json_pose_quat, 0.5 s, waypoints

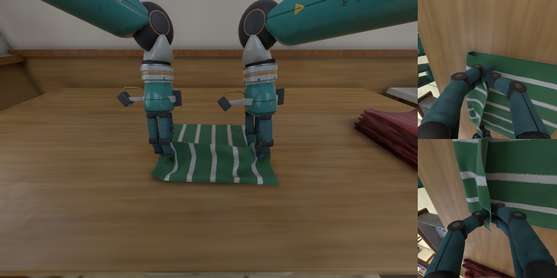R 428 -115 838, -31 -12 -94, 95 3 -31, 0, tips 0 -3 145, 12 3 147, -12 6 147. L 437 98 836, -32 -1 -95, 95 0 -32, 0, tips 0 -1 142, 12 2 145, -12 -9 144. Base. Head 0 38. Camera 194 0 1058, 79 0 -62, 0 -100 0
{"right": {"position": [0.428, -0.115, 0.838], "rotation": [0.072, -0.679, -0.715, 0.150], "gripper": 0.000, "thumb": [0.000, -0.003, 0.145], "index": [0.012, 0.003, 0.147], "middle": [-0.012, 0.006, 0.147]}, "left": {"position": [0.437, 0.098, 0.836], "rotation": [0.111, -0.698, -0.698, 0.116], "gripper": 0.000, "thumb": [0.000, -0.001, 0.142], "index": [0.012, 0.002, 0.145], "middle": [-0.012, -0.009, 0.144]}, "base": [0.000, 0.000, 0.000], "head": [-0.001, 0.664]}

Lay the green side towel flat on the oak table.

{"right": {"gripper": 0.024, "thumb": [0.000, -0.022, 0.145], "index": [0.012, 0.020, 0.147], "middle": [-0.012, 0.020, 0.146]}, "left": {"position": [0.437, 0.098, 0.835], "rotation": [0.111, -0.698, -0.698, 0.117], "gripper": 0.025, "thumb": [0.000, 0.025, 0.146], "index": [0.012, -0.021, 0.146], "middle": [-0.012, -0.019, 0.147]}, "head": [-0.001, 0.656]}
